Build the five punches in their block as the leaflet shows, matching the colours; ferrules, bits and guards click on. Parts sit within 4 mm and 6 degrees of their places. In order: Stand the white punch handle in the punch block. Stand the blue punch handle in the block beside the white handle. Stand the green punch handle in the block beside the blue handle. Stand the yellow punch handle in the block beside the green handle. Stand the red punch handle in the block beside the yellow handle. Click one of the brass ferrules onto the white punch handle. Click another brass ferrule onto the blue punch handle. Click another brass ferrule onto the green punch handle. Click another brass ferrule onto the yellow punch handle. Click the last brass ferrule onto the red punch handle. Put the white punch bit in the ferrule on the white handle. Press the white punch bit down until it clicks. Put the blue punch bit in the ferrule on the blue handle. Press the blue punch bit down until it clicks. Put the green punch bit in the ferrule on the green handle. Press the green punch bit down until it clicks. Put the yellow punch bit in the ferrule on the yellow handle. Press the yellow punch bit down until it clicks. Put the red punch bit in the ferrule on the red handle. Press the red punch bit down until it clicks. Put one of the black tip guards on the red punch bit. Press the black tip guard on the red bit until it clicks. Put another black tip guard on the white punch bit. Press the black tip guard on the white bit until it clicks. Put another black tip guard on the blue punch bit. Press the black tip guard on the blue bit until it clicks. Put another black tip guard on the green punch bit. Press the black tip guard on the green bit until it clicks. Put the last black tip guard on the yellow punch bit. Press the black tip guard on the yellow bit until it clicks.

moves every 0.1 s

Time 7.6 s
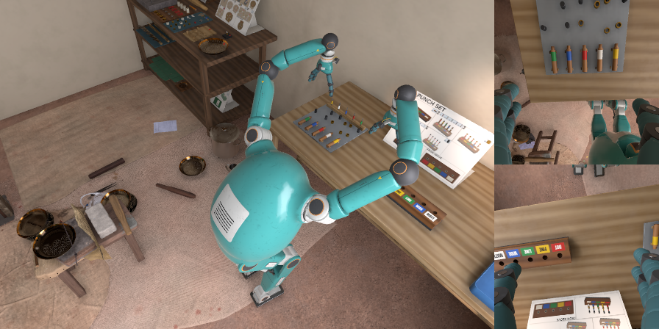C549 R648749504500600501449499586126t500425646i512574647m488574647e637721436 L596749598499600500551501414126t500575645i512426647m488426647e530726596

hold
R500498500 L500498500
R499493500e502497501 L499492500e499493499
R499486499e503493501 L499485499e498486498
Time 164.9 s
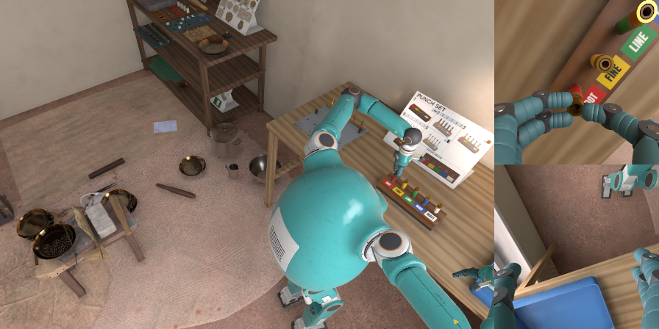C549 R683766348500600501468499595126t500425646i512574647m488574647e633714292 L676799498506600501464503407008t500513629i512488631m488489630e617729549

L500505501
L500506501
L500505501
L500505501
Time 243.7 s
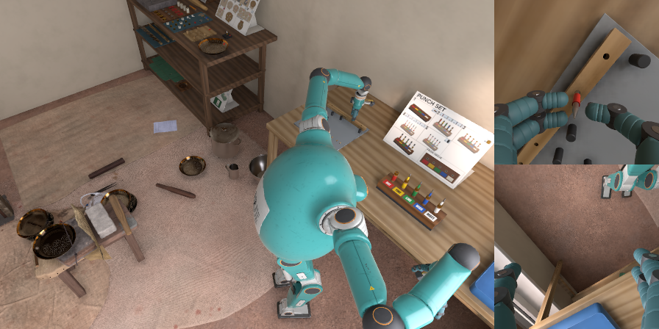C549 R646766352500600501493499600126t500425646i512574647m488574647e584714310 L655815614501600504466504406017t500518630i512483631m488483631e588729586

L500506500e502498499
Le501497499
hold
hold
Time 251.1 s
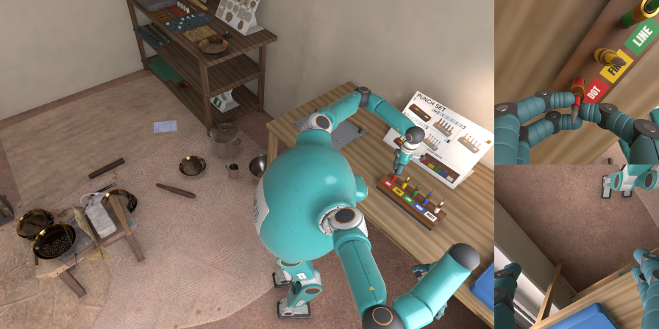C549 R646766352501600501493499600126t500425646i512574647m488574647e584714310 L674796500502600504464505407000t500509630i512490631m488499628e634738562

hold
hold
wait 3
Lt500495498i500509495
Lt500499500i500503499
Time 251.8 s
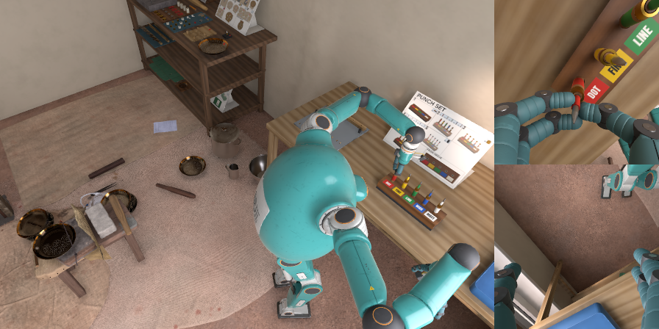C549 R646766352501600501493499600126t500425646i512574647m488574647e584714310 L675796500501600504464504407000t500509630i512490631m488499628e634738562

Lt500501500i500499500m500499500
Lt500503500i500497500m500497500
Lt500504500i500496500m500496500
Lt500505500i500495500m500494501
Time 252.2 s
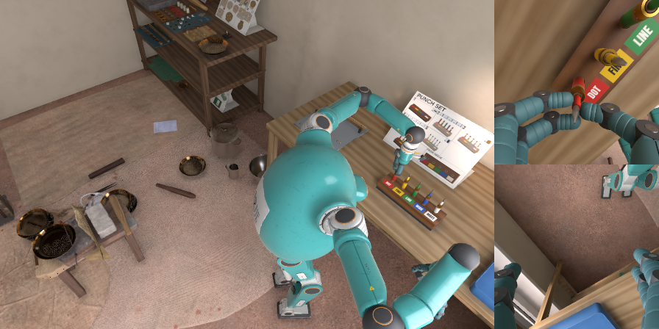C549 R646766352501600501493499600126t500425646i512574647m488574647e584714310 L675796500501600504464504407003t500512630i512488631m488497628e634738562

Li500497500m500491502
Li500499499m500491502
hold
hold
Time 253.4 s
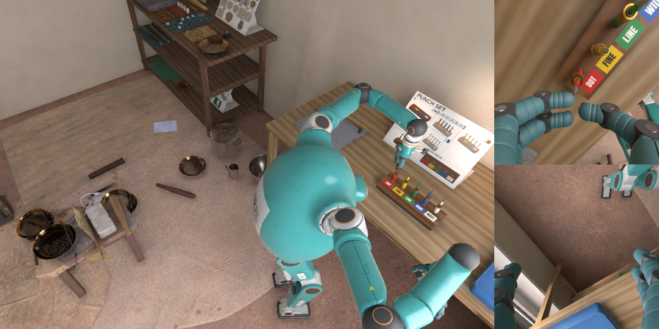C549 R646766352501600501493499600126t500425646i512574647m488574647e584714310 L673786500501600504464505407003t500510629i512490631m488490631e634733562

L500504500t500497500i500505500m500505500
L500509500t500496500i500505500m500505500
L500514500t500501500i500501500m500501500
L500517500t500498499i500501500m500502499
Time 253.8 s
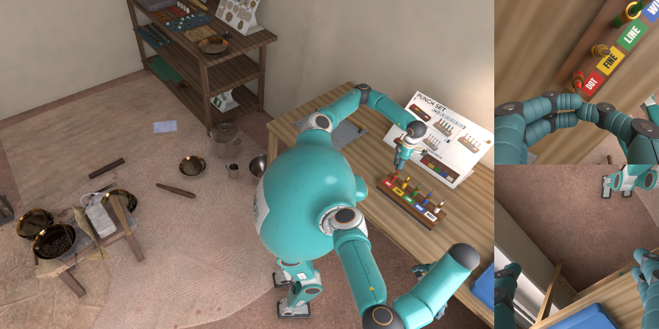C549 R646766352501600501493499600126t500425646i512574647m488574647e584714310 L673789500502600504464505407000t500507629i512498627m488495631e634735562

L499519501
L499516501t500498499
L498509500i500496509
L498495499
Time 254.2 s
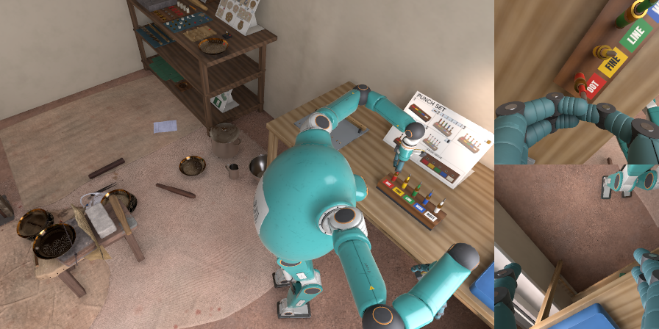C549 R646766352500600501493499600126t500425646i512574647m488574647e584714310 L673791500503600504464504407000t500507629i512501619m488496630e633736563

L498485499
L499487499
L500493500
Lt500498498
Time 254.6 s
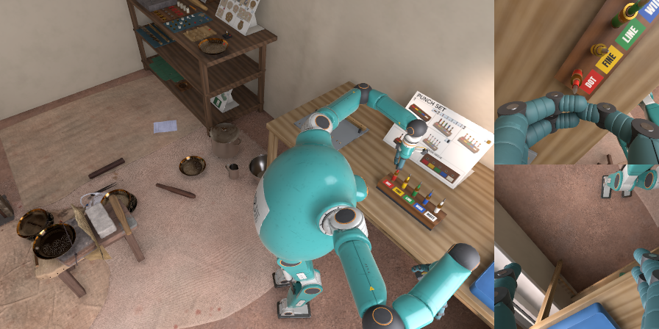C549 R646766352501600501493499600126t500425646i512574647m488574647e584714310 L673787500502600504464504407000t500508630i512501624m488496630e634734562

Lm500501500
L500498501
L499491503501499500500t500502499i500491506m500497500
L498487510500497500500t500508500i500485506m500490500
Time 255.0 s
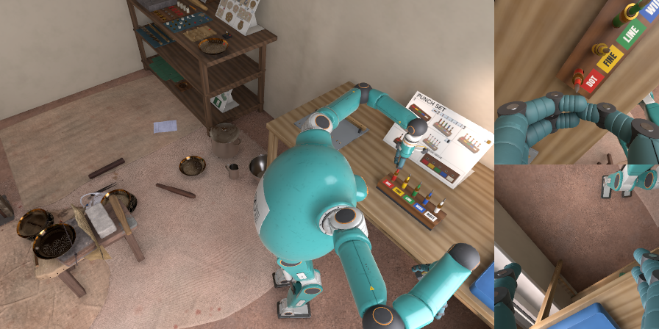C549 R646766352501600501493499600126t500425646i512574647m488574647e584714310 L673785501501600505464505407000t500508630i512501624m488496630e634733562

L496494525500491500500t500511499i500482506m500486500
L494505541500486500500i500487503
L493511548500484500500
L493512550500483500500t500502500
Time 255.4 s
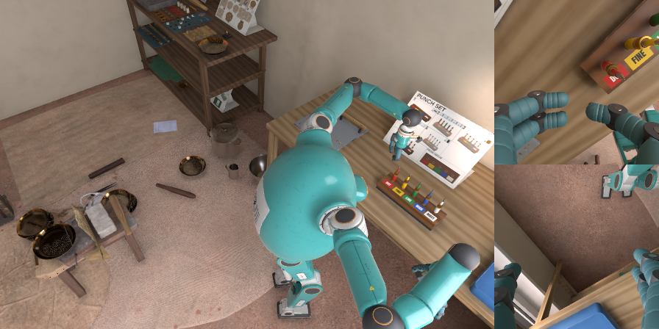C549 R646766352501600501493499600126t500425646i512574647m488574647e584714310 L671785513501600505479505402017t500518630i512484631m488483630e623731572

L493512550501482500500i500498500
L493512551501482500500
L493511551500483500500
L492511551500483500500e470490512
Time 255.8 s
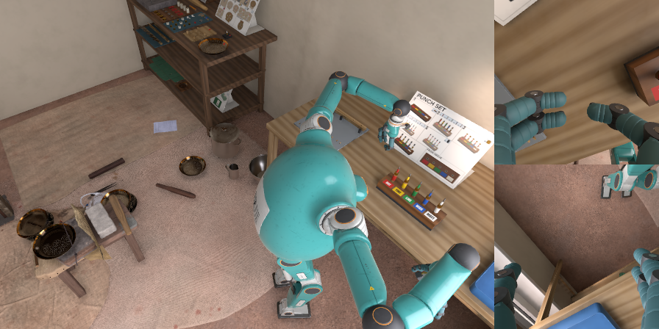C549 R646766352501600501493499600126t500425646i512574647m488574647e584714310 L668790539499600505509505401021t500520630i512481631m488482630e608729580

L492512550501483500500e473489509
L493512550501483500500
L493511550501483500500
L492513550500483501500
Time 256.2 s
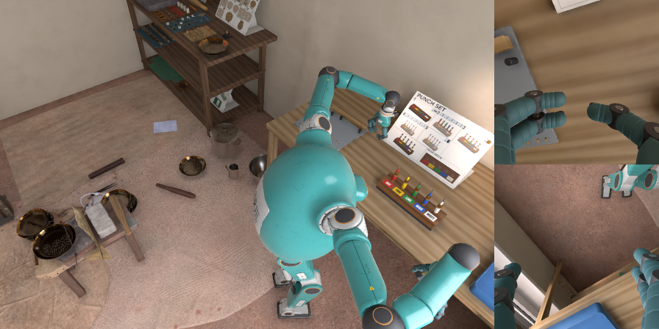C549 R646766352501600501493499600126t500425646i512574647m488574647e584714310 L665796561497600505535506407021t500520630i512481631m488482630e597726584

L493512550500483500500
L493512551501482500500
L492512550501482500500
L493514546501484500500
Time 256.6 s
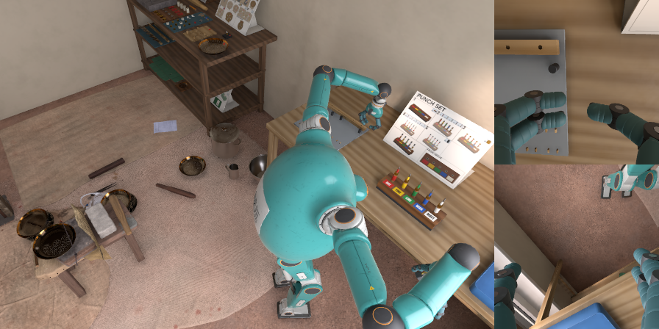C549 R646766352501600501493499600126t500425646i512574647m488574647e584714310 L662801581496600504556506418021t500520630i512481631m488482630e592725585

L495520533501489500500
L497524517501494500500
L499519506
L500511501
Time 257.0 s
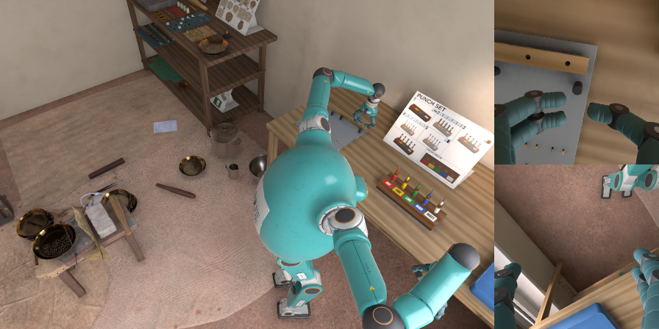C549 R646766352501600501493499600126t500425646i512574647m488574647e584714310 L660809593495600504568507427021t500520630i512481631m488482630e592729585

L500505500500500499500
L500502500
hold
hold
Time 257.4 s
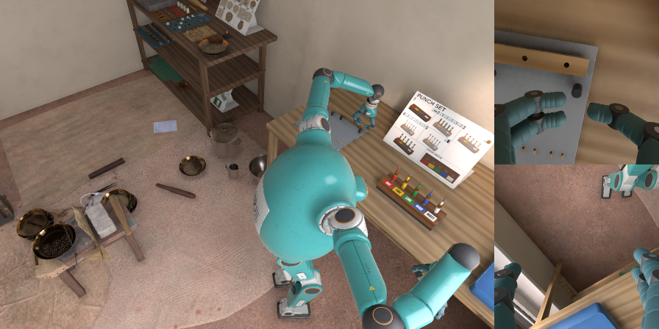C549 R646766352501600501493499600126t500425646i512574647m488574647e584714310 L661811593496600504568506427021t500520630i512481631m488482630e592729585

L501506500
L501512501
L501517501
L501519501
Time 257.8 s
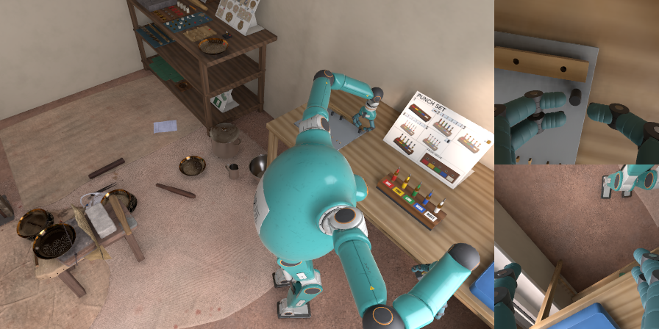C549 R646766352501600501493499600126t500425646i512574647m488574647e584714310 L661817593495600504568506427021t500520630i512481631m488482630e593731585

L500515501
L500509500
L500504499
hold
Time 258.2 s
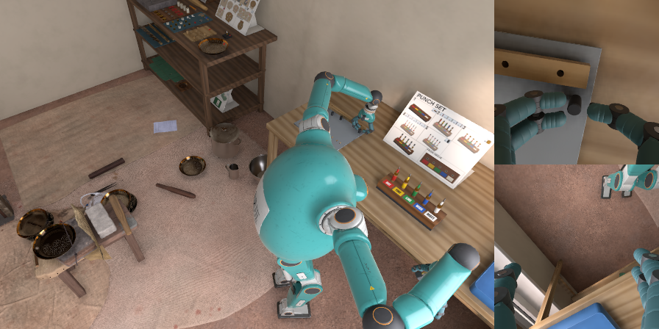C549 R646766352501600501493499600126t500425646i512574647m488574647e584714310 L661821593496600504568506427021t500520630i512481631m488482630e594734585

hold
Lt500495500i500505500m500504500
Lt500494500m500505500
Li500505500
Lt500497500i500505500m500505500
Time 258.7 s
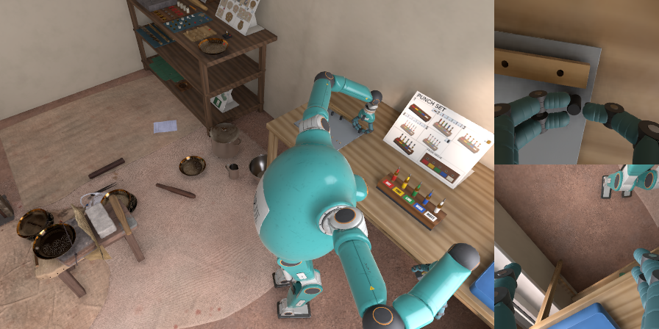C549 R646766352501600501493499600126t500425646i512574647m488574647e584714310 L661821593496600504568506427011t500514630i512486631m488486630e594734585

Lt500497500i500505500m500505500
Lt500497500i500505500m500505500
Lt500501500i500505500m500501500
Lt500500499i500501499
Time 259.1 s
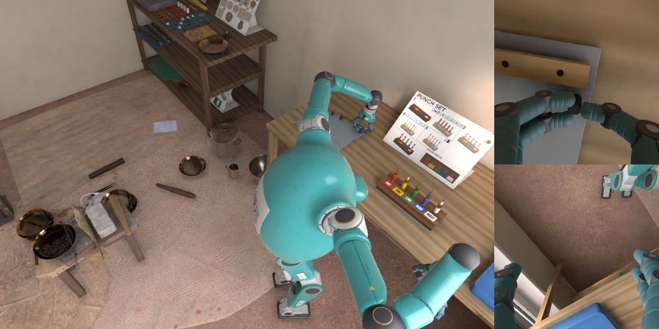C549 R646766352501600501493499600126t500425646i512574647m488574647e584714310 L661821593496600504568506427006t500513630i512491631m488489631e594734585

Lt500497497i500502498m500502498
Lt500494496i500503497m500504497
L500499500t500495498m500504498
L500496500i500502499m500505498
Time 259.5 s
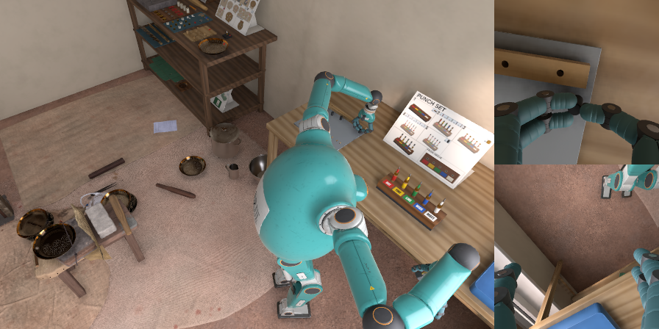C549 R646766352500600501493499600126t500425646i512574647m488574647e584714310 L661821593496600504568506427004t500512629i512492629m488489630e594734585

L500492500t500496498
L500487500t500496498i500502500m500506497
L500484500t500495498
L500483500
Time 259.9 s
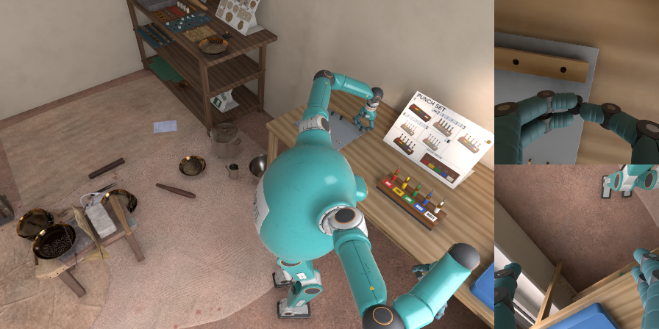C549 R646766352501600501493499600126t500425646i512574647m488574647e584714310 L661816593496600504568506427004t500512629i512492629m488489631e593731585

L500485500t500495497m500507496
L500491500t500494497i500503500
hold
L500500500i500503499
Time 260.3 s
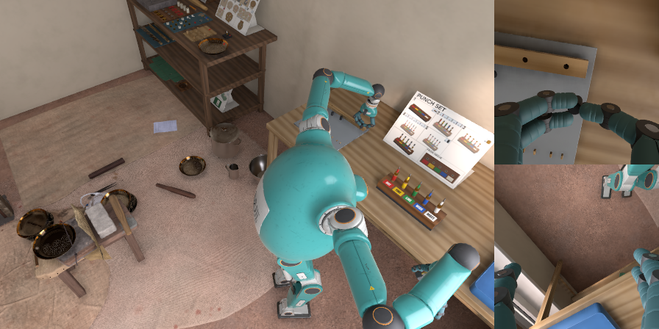C549 R646766352501600501493499600126t500425646i512574647m488574647e584714310 L661811593496600504568506427003t500511630i512493630m488489631e592729585

Lm500508496
L500498500t500494496m500508495
L501490498i500503499m500509495
L502481493t500493496
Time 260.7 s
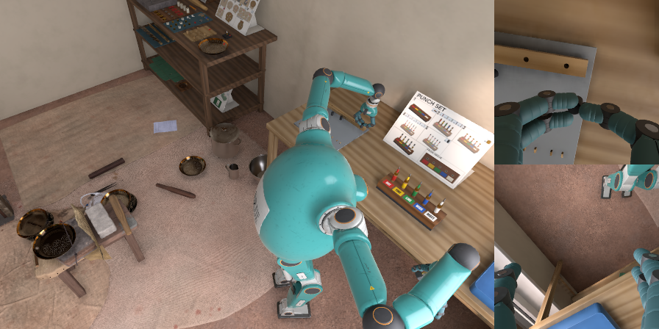C549 R646766352500600501493499600126t500425646i512574647m488574647e584714310 L661809593496600504568506427003t500511630i512493630m488489631e592729585

L506474484500502500500
L509470474500505500500m500510494
L513473464499508500500
L515479458499510500500e511497497
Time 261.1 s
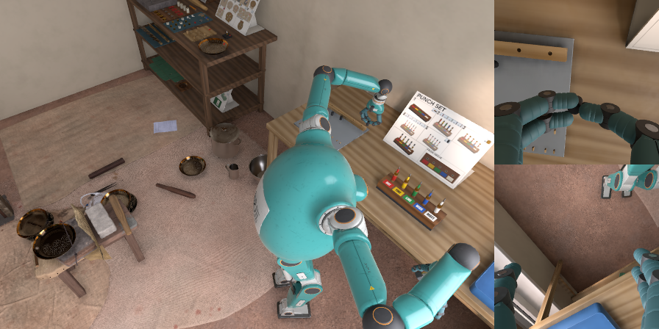C549 R646766352501600501493499600126t500425646i512574647m488574647e584714310 L664798584496600505564506423003t500511630i512494630m488489631e593726585

L516482455499511499500e515498496
L516482454498511499500e519502495
L517481454498511500500e523503493
L516483453499511500500
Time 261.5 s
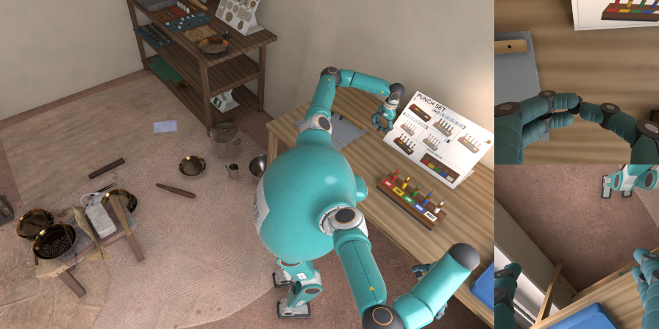C549 R646766352501600501493499600126t500425646i512574647m488574647e584714310 L672789562498600503548504412003t500511630i512494630m488489631e601726582

L517482453499511499500
L517483454498511499500
L516483454498511500500
L516483454499511500500
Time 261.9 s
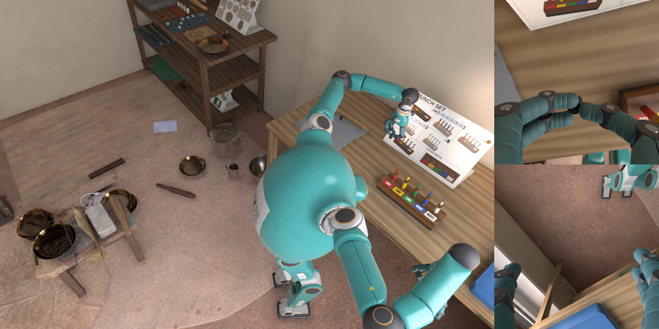C549 R646766352500600501493499600126t500425646i512574647m488574647e584714310 L678782544500600502535502406003t500511630i512494630m488489631e614728577

L517484453499511499500i500502500m500510493
L517487453498511499500
L517492452498512499500
L517496452499512499500
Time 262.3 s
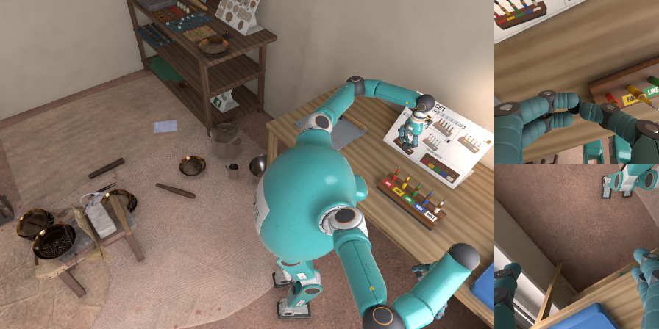C549 R646766352501600501493499600126t500425646i512574647m488574647e584714310 L686775520501600500516500401003t500511630i512494630m488489631e628729567

L518498451499511499500e531500470
L518499450499511499500
L517500451499511499500
L517500451498511499500
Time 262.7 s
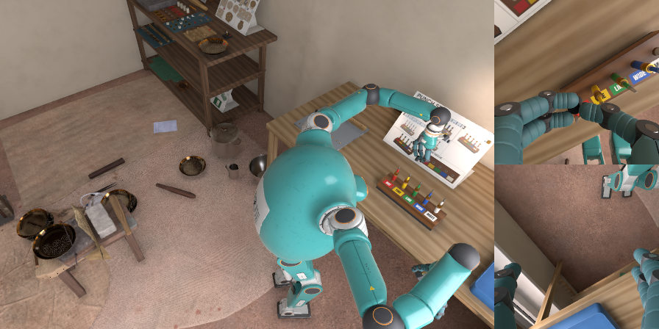C549 R646766352500600501493499600126t500425646i512574647m488574647e584714310 L693775498502600499498499400003t500511630i512494630m488489631e641729552

L517500452498512499500
L517500452499512499500
L517500451499511499500
L518500451499511499500
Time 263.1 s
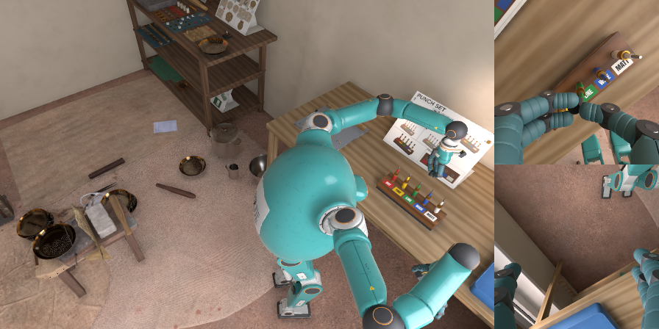C549 R646766352501600501493499600126t500425646i512574647m488574647e584714310 L701775476502600496481497402003t500511630i512494630m488489631e651730534

L518501451499511499500
L516503454499511498500
L512509465499509498500i500501501
L508516477499505499500
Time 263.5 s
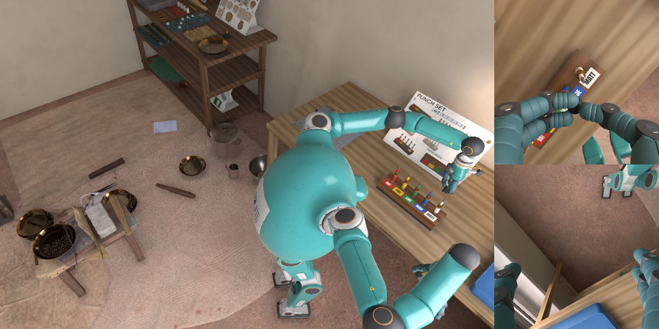C549 R646766352501600501493499600126t500425646i512574647m488574647e584714310 L707777457502600495465496406003t500511630i512494631m488489631e655729514

L504516490
L501512498
hold
hold
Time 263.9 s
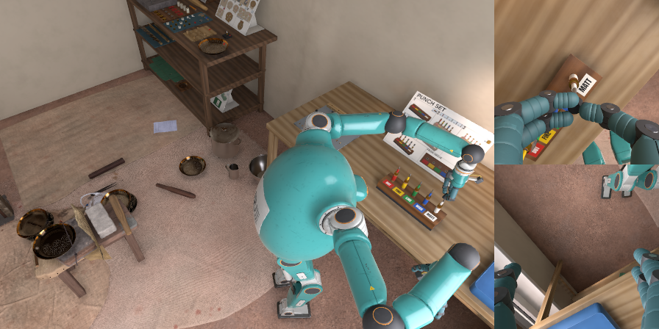C549 R646766352500600501493499600126t500425646i512574647m488574647e584714310 L708782454502600494464496407002t500511630i512494631m488489631e656732512

hold
L500500500502501502500
L500500500504501504500
L500500498505501505500
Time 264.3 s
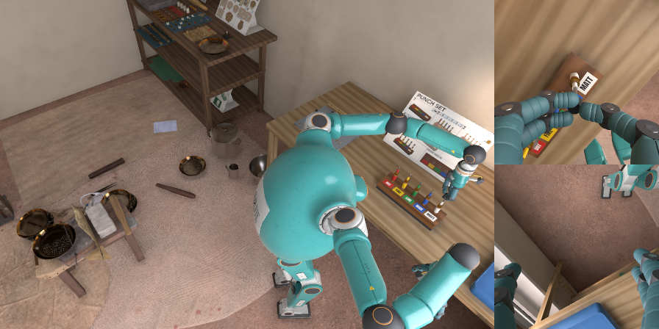C549 R646766352501600501493499600126t500425646i512574647m488574647e584714310 L708782454500600497463497407002t500511630i512494631m488489631e656731509

L500500499505500505500
L500500500504500503500
L499499500503500502500
L499500500
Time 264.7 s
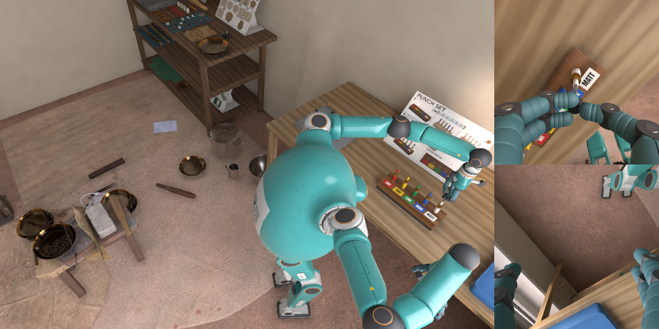C549 R646766352501600501493499600126t500425646i512574647m488574647e584714310 L708782454495600503463501407002t500511630i512494631m488489631e656730502

hold
hold
L501501500499500500500
L501503501497500499500
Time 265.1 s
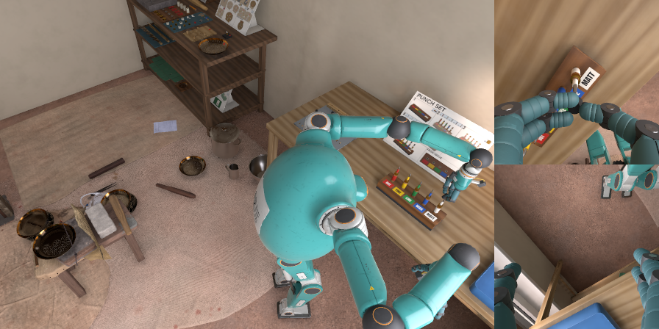C549 R646766352501600501493499600126t500425646i512574647m488574647e584714310 L708782454494600502463500407002t500511630i512494631m488489631e656730502

L501505501m500511492
L500506501
L500506499
L500506499
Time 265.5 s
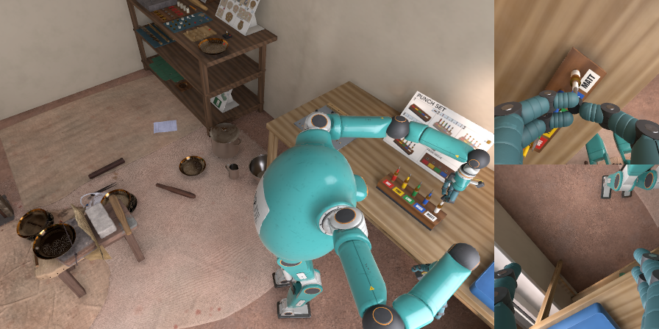C549 R646766352501600501493499600126t500425646i512574647m488574647e584714310 L708785454495600501463499407002t500511630i512494631m488489631e656732504

L500506500
L500506501
L500505500
L500505500
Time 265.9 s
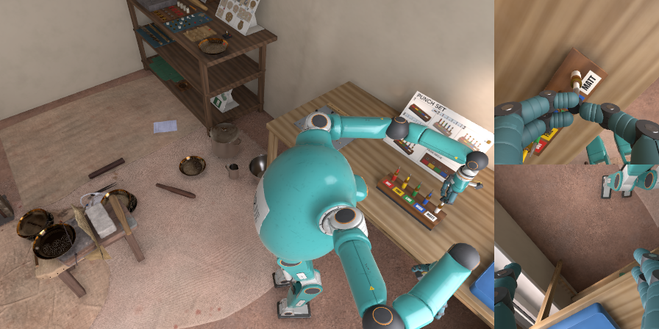C549 R646766352501600501493499600126t500425646i512574647m488574647e584714310 L708787454495600501463499407002t500511630i512494631m488489631e656733504

L500506500
L500506500
L500500500
hold
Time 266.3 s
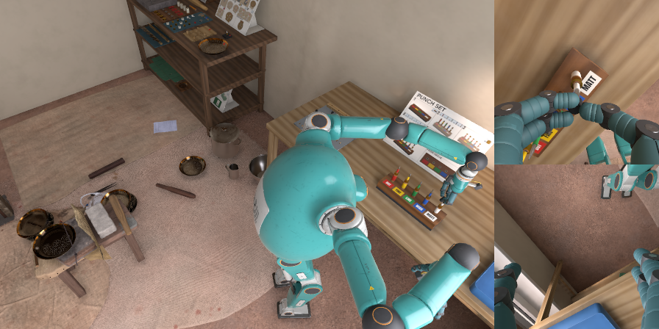C549 R646766352500600501493499600126t500425646i512574647m488574647e584714310 L708787454495600501463499407002t500511630i512494631m488489631e656734504

hold
hold
hold
hold
Lt500496498m500507496
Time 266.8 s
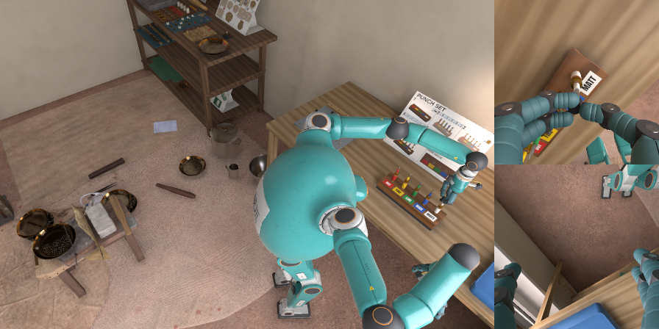C549 R646766352501600501493499600126t500425646i512574647m488574647e584714310 L708787454495600501463499407002t500511630i512494631m488489631e656734504

Lt500499500m500501499
Lt500501500i500499500m500499500
Lt500503500i500497500m500497500
Lt500504500i500495500m500496500
